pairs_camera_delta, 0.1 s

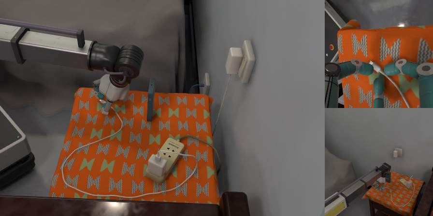R -188 -20 1106, -40 43 81, 73 68 1, 21, tips 0 -18 132, 16 9 133, -16 9 133. Camera 1382, 6 -67 -74

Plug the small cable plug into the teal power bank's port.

position x=+0 y=+3 z=+3 grip=-1 thumb thumb_x=+0 thumb_y=+0 thumb_z=+1 index index_x=+0 index_y=+0 index_z=+0 middle middle_x=+0 middle_y=+0 middle_z=+0
